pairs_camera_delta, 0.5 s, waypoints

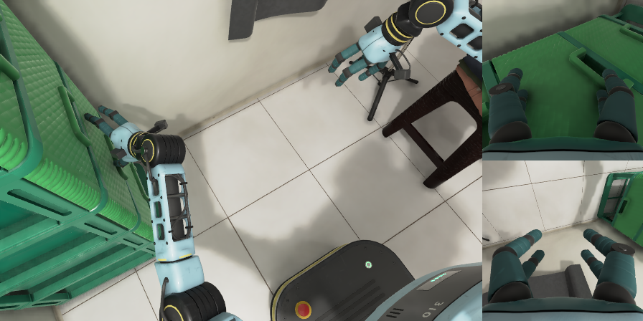R 254 -209 733, -34 31 89, -86 28 -43, 59, tips 18 -38 131, 19 38 131, -19 38 131, -19 -39 131. L -315 -56 750, -74 -17 65, 28 80 52, 112, tips 19 66 131, 19 -66 131, -19 -66 130, -19 66 131. Camera 1245, 0 -37 -93

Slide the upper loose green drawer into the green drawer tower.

R: position x=+0 y=+0 z=+0 rotation rx=+0.1 ry=+0.0 rz=+0.0 grip=+1 thumb thumb_x=+0 thumb_y=+0 thumb_z=+0 index index_x=+0 index_y=+0 index_z=+0 middle middle_x=+0 middle_y=+0 middle_z=+0 ring ring_x=+0 ring_y=+0 ring_z=+0 | L: position x=+29 y=-5 z=+0 rotation rx=+0.0 ry=-0.1 rz=+0.0 middle middle_x=+0 middle_y=+0 middle_z=+1 ring ring_x=+0 ring_y=-1 ring_z=+0
